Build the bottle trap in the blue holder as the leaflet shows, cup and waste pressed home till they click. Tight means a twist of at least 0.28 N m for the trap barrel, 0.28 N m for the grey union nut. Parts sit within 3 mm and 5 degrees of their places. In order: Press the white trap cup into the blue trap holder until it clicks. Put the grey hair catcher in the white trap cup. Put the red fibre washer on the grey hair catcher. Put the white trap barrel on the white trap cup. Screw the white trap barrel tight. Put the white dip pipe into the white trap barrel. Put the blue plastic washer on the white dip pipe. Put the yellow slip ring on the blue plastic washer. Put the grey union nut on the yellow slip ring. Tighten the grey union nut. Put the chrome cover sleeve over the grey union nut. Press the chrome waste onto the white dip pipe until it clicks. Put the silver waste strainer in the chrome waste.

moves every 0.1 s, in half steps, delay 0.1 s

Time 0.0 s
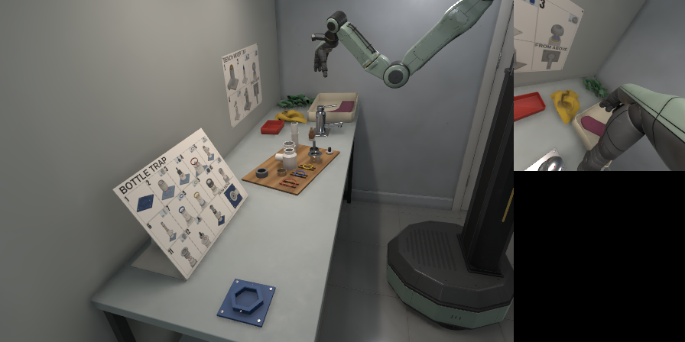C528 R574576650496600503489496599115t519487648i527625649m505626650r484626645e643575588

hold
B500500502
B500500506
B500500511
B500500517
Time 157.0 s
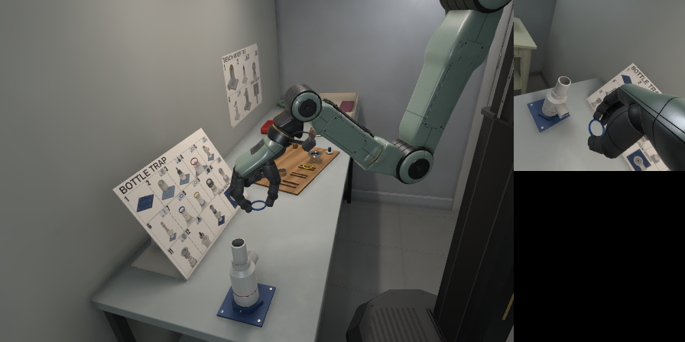C528 R489604407501600501400501491033t520530648i531582650m508582650r486552567e587596430

R468480404497510501500
R470484411500510500500
R474490423500508500500
R480500443
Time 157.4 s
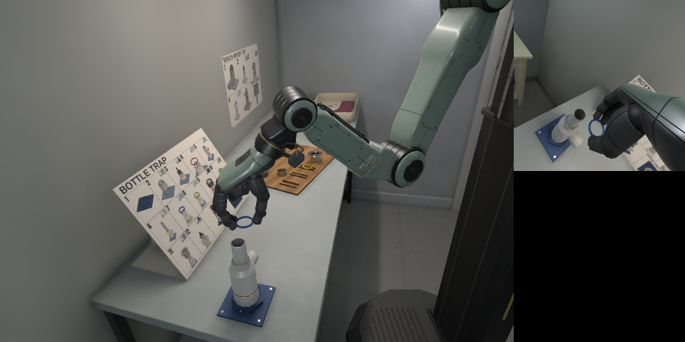C528 R482600386501600501400501500033t520530648i531582650m508582650r486552567e577591419

R489508463
R495510484
R497510495
R500508500
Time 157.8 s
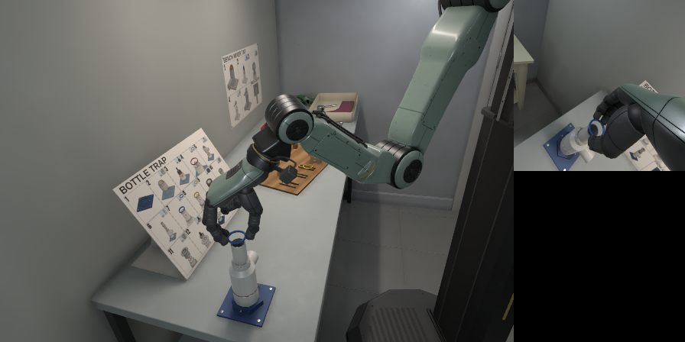C528 R479601376501600500400501501033t520530648i531582650m508582650r486552567e574588415

hold
hold
hold
hold
R502506501503500499500
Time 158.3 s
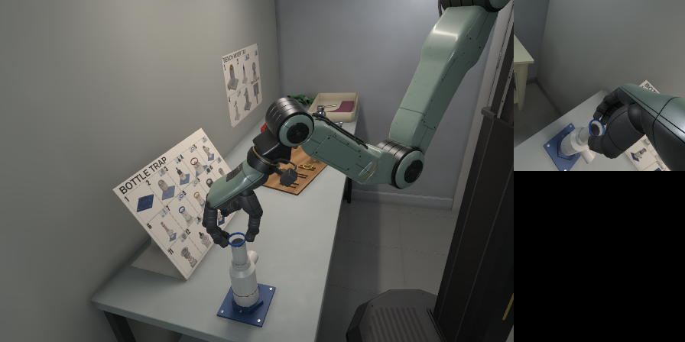C528 R479602376500600500400500501033t520530648i531582650m508582650r486552567e574589415

R503512499506500500500
R503512499504500499500
R503510499
R500510500
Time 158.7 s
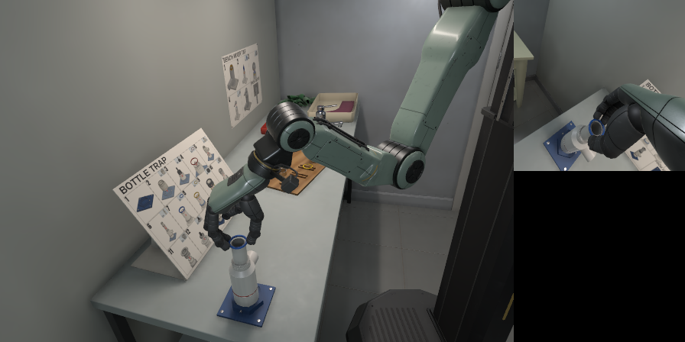C528 R479604376501600503400501501033t520530648i531582650m508582650r486552567e575589415

R499508502
R499506502
R500504500
hold
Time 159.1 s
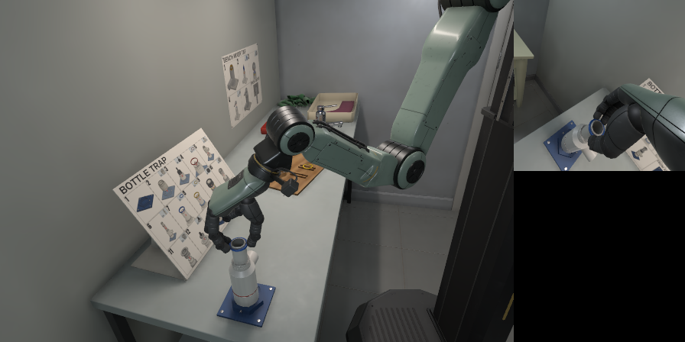C528 R479606376501600503400501501033t520530648i531582650m508582650r486552567e576589415

hold
R500504500
R500512500
R500522500
R500528500
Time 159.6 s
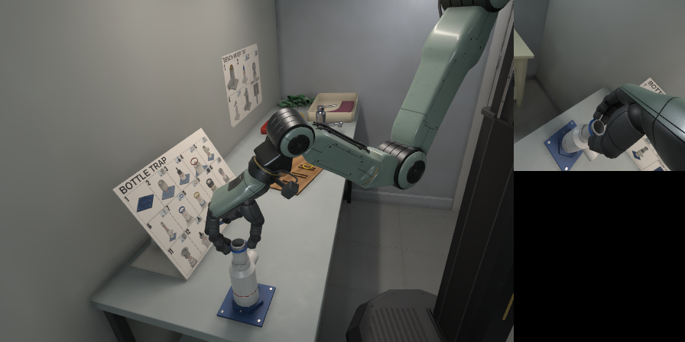C528 R479607376501600503400501501033t520530648i531582650m508582650r486552567e576590415

R500530500
R500530500
R502526501
R502516501
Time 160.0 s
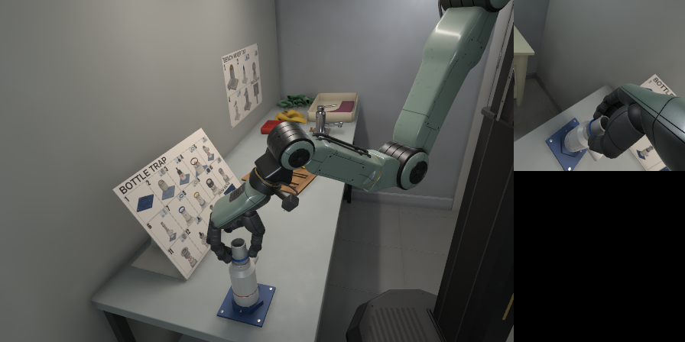C528 R479614376501600503400501501033t520530648i531582650m508582650r486552567e578591416

R500508500
hold
hold
Rt500507499i500497500m500496499
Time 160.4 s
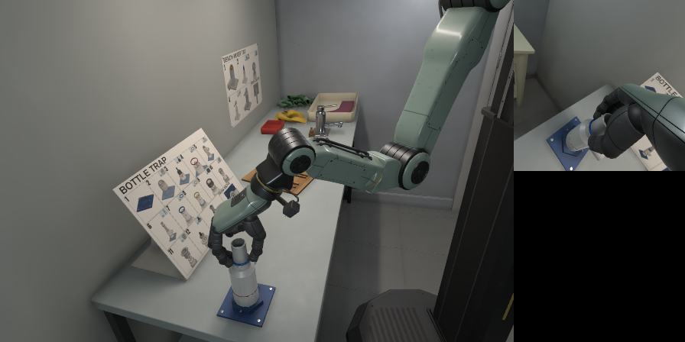C528 R479616376501600503400501501034t520530648i531582650m508582650r486552567e579591417

R502500501t500502500i500499500m500499500
Rt500499500i500501500m500501500
R503500499
R501490498t500499500i500501500m500501500
R500474500t500499500i500501500m500501500
R500452500t500497500i500503500m500503500
R501436498t500493500i500506500m500507500r500499504
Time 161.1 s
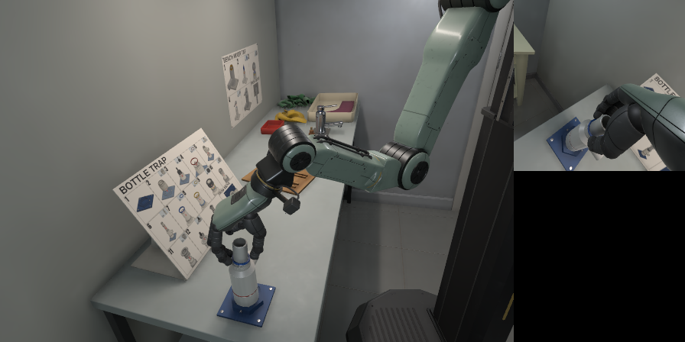C528 R480613376501600503400501501037t519528648i531584650m508584650r486552567e578591417

R501438498i500506500r500499506
R498450499m500504500r500499506
R498470499t500498500r501499506
R500486500r501499506
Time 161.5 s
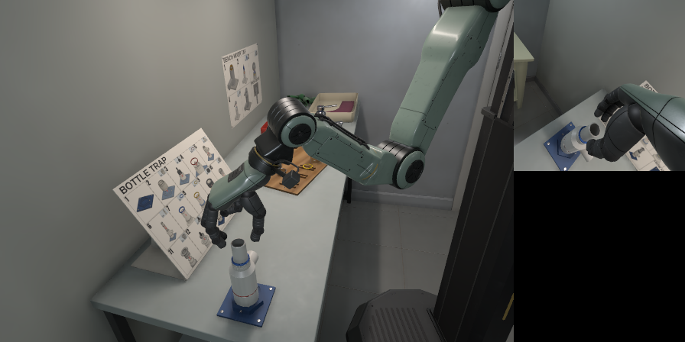C528 R480601376501600503400501501050t519522648i531591650m508591650r486550573e574588414

R500494500r500499505
Rr500499503
hold
hold
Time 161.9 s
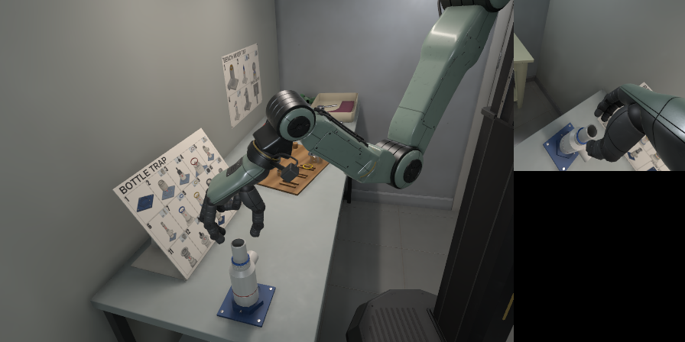C528 R480599376501600503400501501051t519521648i531591650m508592650r487549580e573588413

R507494519t500498500i500503500m500502500
R515490538
R522496562500498500500t500498500i500502500
R530504579500496500500
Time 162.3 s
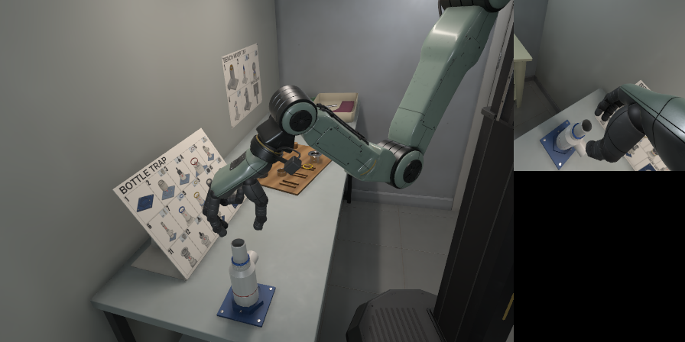C528 R482597381501600503400501501055t519519648i531594650m508593650r487548580e574589415

R534512592500496500500
R536516597500494500500
R538520598501492498500
R538520600501492498500
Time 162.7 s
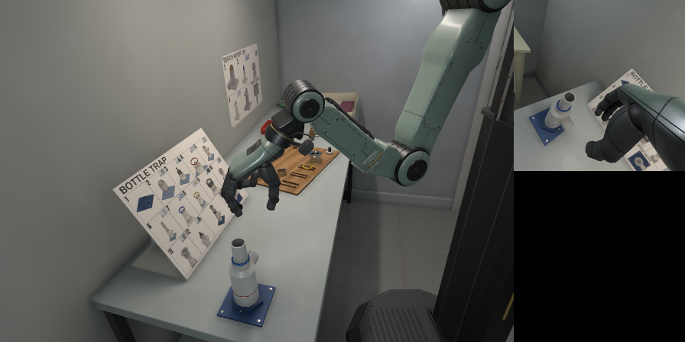C528 R489600402500600502400500497056t519519648i531594650m508593650r487548580e583594426

R536522599500494500500
R536522597500494500500
R536524597501492498500
R536524597501492498500
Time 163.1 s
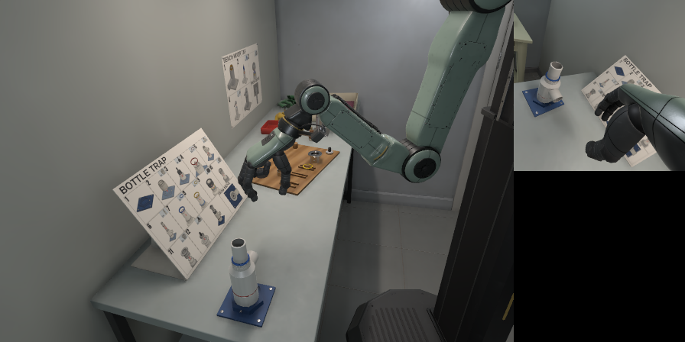C528 R498605424500600502400500491056t519519648i531594650m508593650r487548580e595598435

R536524599502492501500
R536524597502492501500
R536526597501492498500
R536526597501492498500
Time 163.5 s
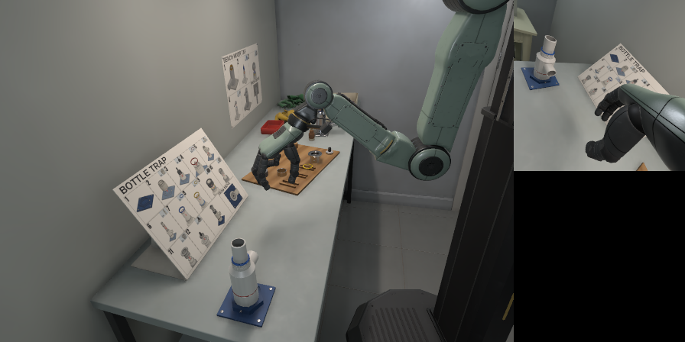C528 R506610446500600501401500484056t519519648i531594650m508593650r487548580e605599439

R536528597501492498500
R536528597501492498500
R536528597502492501500
R534526597502492501500
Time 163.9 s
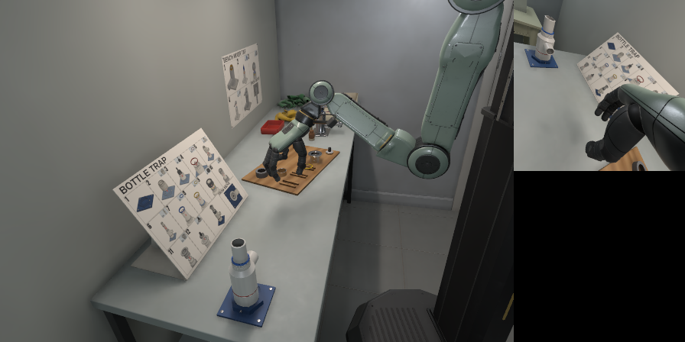C528 R514617468500600501403500477056t519519648i531594650m508593650r487548580e608600441

R534526597501492498500
R536528597501492498500
R536530597501492498500
R536530597501492498500
